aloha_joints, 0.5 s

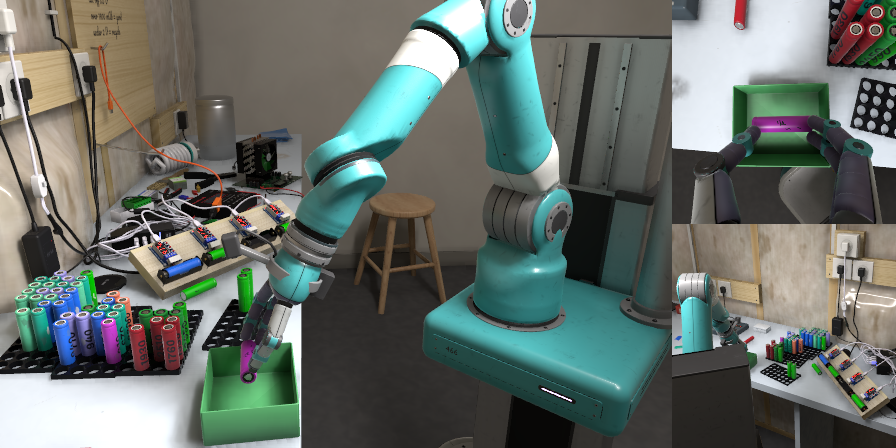R joints 14 18 118 -35 24 135, 468 -139 78, 38 -27 -88, -63 -78 -3, 47, tips 0 -31 122, 10 30 123, -10 30 123. Torso joints 408. Camera 817 297 427, -70 -63 -34, -66 75 0
[0.237, 0.312, 2.056, -0.617, 0.414, 2.359, 0.44, 0.000, -0.031, 0.122, 0.010, 0.030, 0.123, -0.010, 0.030, 0.123, 0.408]

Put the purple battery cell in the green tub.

[0.233, 0.407, 2.104, -0.870, 0.281, 2.696, 0.30, 0.000, -0.005, 0.114, 0.010, 0.010, 0.118, -0.010, 0.009, 0.118, 0.408]
